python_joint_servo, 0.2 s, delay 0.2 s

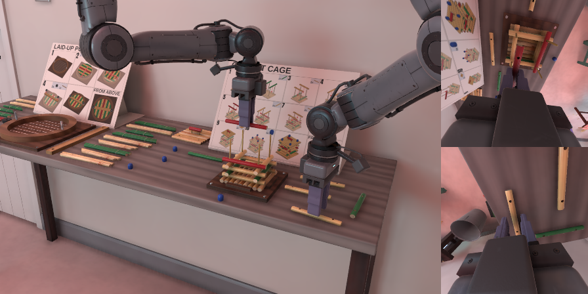R joints -16 38 -37 99 -33 -57 -6, 193 -233 32, 0 0 -100, 99 -12 0, 28. L joints -3 -2 -30 96 -42 -96 -18, 319 6 161, 0 1 -100, -100 0 0, 12. Torso joints 650. Base. Camera -629 -400 501, 83 42 -38, 46 -89 1
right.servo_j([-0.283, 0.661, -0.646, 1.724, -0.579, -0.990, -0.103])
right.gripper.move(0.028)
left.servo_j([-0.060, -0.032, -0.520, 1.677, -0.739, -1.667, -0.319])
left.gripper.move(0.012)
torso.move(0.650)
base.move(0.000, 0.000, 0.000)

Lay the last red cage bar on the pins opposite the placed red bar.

right.servo_j([-0.283, 0.660, -0.645, 1.723, -0.581, -0.989, -0.103])
left.servo_j([0.006, -0.058, -0.582, 1.587, -0.702, -1.639, -0.278])
left.gripper.move(0.000)
